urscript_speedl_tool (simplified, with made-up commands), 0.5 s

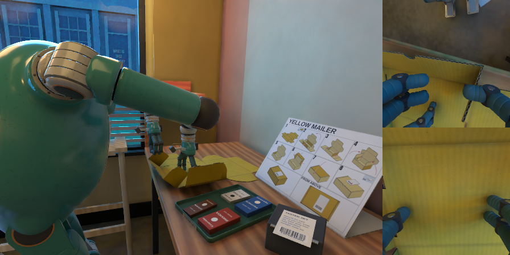R -6 383 887, 1 100 0, -44 0 90, 101, tips 0 -58 146, 12 62 146, -12 59 146. L -155 319 935, 12 96 -24, -43 27 86, 39, tips 0 28 128, 12 -28 131, -12 -28 131. Base. Camera 401, 1 20 98, 100 -3 0

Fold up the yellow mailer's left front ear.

right: speedl(in_tool([0.000, 0.000, 0.000, 0.00, 0.00, 0.00]), a=5)
right: rq_move(80)
right: set_thumb([0.000, -0.002, 0.000])
right: set_index([0.000, -0.007, 0.002])
right: set_middle([0.000, 0.000, 0.002])
left: speedl(in_tool([-0.084, 0.001, 0.002, 0.14, 0.00, -0.01]), a=5)
left: rq_move(171)
left: set_thumb([0.000, 0.003, 0.001])
left: set_index([0.000, 0.000, 0.000])
left: set_middle([0.000, 0.000, 0.000])
set_base([0.000, 0.000, 0.000])
